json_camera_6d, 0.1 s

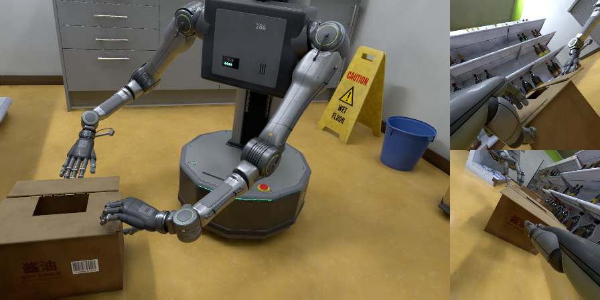R -580 115 1409, -8 96 27, 5 27 -96, 35, tips 66 123 88, 32 170 115, 5 182 121, -21 173 116, -47 145 104. L -327 225 1041, -71 50 50, 65 74 17, 51, tips 18 -22 148, 25 -90 150, 5 -91 149, -15 -92 145, -33 -94 130. Camera 1001, 9 -87 -48
{"right": {"position": [-0.580, 0.115, 1.409], "rotation": [0.996, 0.067, 0.067, 0.046, 0.273, -0.961], "gripper": 0.035, "thumb": [0.066, 0.123, 0.088], "index": [0.032, 0.170, 0.115], "middle": [0.005, 0.182, 0.121], "ring": [-0.021, 0.173, 0.116], "little": [-0.047, 0.145, 0.104]}, "left": {"position": [-0.327, 0.225, 1.041], "rotation": [0.284, -0.444, 0.850, 0.647, 0.743, 0.171], "gripper": 0.051, "thumb": [0.018, -0.022, 0.148], "index": [0.025, -0.090, 0.150], "middle": [0.005, -0.091, 0.149], "ring": [-0.015, -0.092, 0.145], "little": [-0.033, -0.094, 0.130]}}

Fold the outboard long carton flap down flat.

{"right": {"position": [-0.572, 0.129, 1.382], "rotation": [0.996, 0.066, 0.067, 0.046, 0.272, -0.961], "gripper": 0.035, "thumb": [0.066, 0.123, 0.088], "index": [0.032, 0.170, 0.115], "middle": [0.005, 0.183, 0.121], "ring": [-0.021, 0.172, 0.116], "little": [-0.047, 0.147, 0.100]}, "left": {"position": [-0.340, 0.238, 1.046], "rotation": [0.282, -0.443, 0.851, 0.649, 0.741, 0.170], "gripper": 0.047, "thumb": [0.018, -0.024, 0.148], "index": [0.025, -0.086, 0.150], "middle": [0.005, -0.088, 0.149], "ring": [-0.015, -0.088, 0.145], "little": [-0.033, -0.090, 0.130]}}
